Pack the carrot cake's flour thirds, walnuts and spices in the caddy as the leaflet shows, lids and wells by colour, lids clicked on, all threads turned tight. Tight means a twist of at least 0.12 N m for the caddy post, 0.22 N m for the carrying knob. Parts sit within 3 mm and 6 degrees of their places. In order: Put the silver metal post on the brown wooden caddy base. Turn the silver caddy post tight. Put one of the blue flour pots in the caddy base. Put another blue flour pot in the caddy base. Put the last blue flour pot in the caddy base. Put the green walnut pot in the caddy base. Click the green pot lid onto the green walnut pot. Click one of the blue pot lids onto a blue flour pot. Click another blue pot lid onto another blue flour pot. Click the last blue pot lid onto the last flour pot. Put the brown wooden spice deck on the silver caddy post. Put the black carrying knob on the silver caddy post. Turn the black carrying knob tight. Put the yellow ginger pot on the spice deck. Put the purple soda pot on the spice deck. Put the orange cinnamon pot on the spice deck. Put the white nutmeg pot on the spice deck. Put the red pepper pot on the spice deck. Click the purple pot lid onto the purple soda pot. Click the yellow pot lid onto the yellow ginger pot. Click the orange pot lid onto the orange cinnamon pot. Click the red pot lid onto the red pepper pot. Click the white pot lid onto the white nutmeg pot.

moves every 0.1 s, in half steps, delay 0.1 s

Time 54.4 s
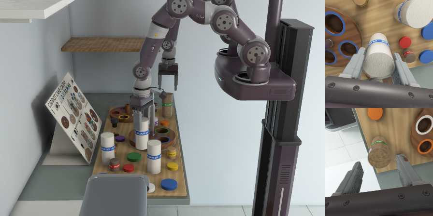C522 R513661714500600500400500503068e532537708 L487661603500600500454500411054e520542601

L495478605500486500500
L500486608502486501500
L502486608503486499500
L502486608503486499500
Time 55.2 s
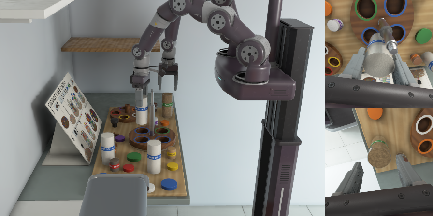C522 R513661714500600500400500503068e532537708 L484655649500600499474499403054e525544627

L501530520
L502520501
hold
hold
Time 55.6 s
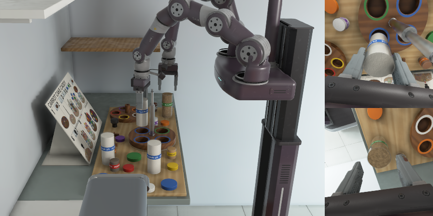C522 R512661714500600500400500503068e532537708 L484660654500600499476499403054e524550632

hold
L503508499
L502520497
L503526495
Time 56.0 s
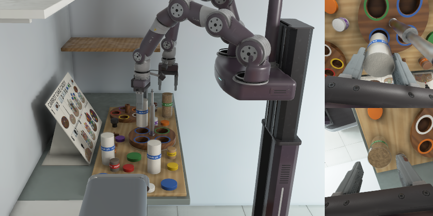C522 R513661714500600500400500503068e532537708 L484661654500600499476499403054e524550632

L503524495
L502516497502498501500
L502512497
L502516497500500500500
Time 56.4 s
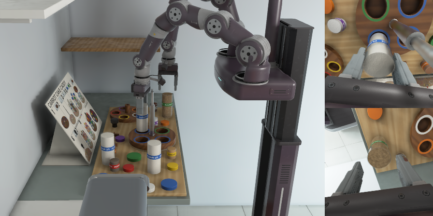C522 R512661714500600500400500503068e532537708 L484666654500600500477500403054e523554633

L501522498
L501524498
L503522499
L503512499
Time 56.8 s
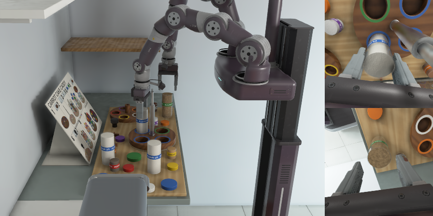C522 R512661714500600500400500503068e532537708 L484672654500600499476500403054e521558633

hold
hold
L502500497500500500514
hold
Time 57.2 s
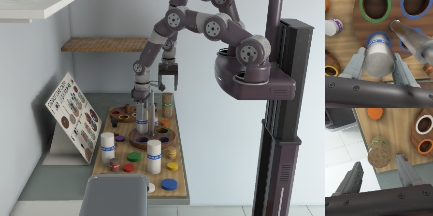C522 R513661714500600500400500503068e532537708 L484673654500600499476499403055e521559633

hold
hold
L503488499
L503472499
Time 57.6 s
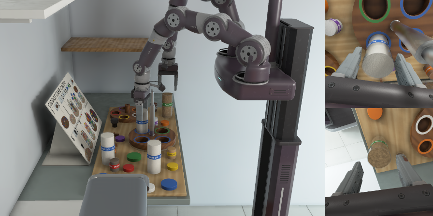C522 R512661714500600500400500503068e532537708 L484673654500600499476499403068e521560633

L503446495
L501416491
L497410469
L491430434501500498500
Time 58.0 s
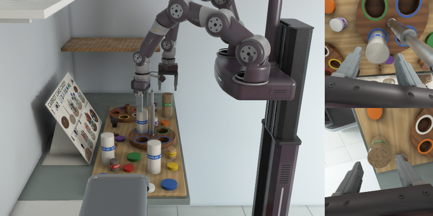C522 R512661714500600500400500503068e532537708 L484659653499600500476499403068e524551632

L491462405
L500494389
L512512385
L524516386
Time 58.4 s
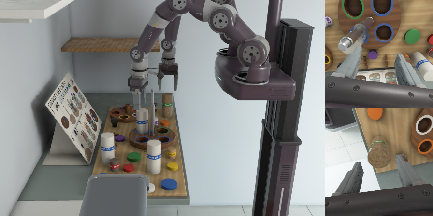C522 R512661714500600500400500503068e532537708 L483654633500600501476501403068e524541620

L533514387
L537514388
L541514388
L541516388497500501500
